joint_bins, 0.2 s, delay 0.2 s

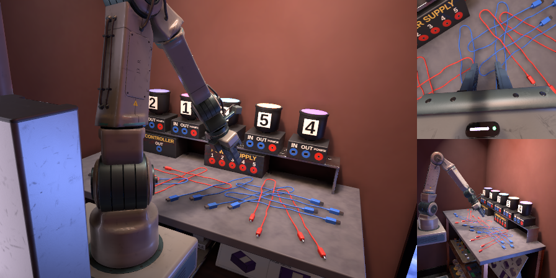R joints -39 11 -49 137 -50 5 71, 493 -94 148, 50 -27 -82, -48 -88 0, 30. Torso joints 511. Base. Camera -385 -375 502, 88 37 -30, 41 -91 6

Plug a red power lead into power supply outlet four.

128 142 130 119 153 150 149 69 128 128 128 128
